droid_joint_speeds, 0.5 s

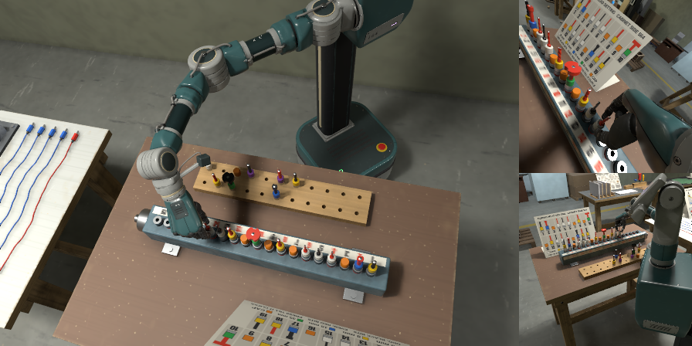R joints 86 99 -78 56 111 -68 -28, 358 -723 922, 4 16 -99, 96 -27 0, 12, tips 18 26 124, 16 62 125, 7 45 63, -10 43 56, -22 41 51. Torso joints 571. Base. Camera 808 -673 1874, -47 13 -87, 49 86 -13

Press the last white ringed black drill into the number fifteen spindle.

[0.08, 0.16, 0.36, 0.23, -0.26, -0.34, 0.22, 0.84, -0.004, 0.000, 0.000, -0.001, 0.005, 0.000, 0.000, -0.004, 0.016, 0.000, -0.003, 0.014, 0.001, -0.003, 0.012, 0.000, 0.000, 0.000, 0.002]
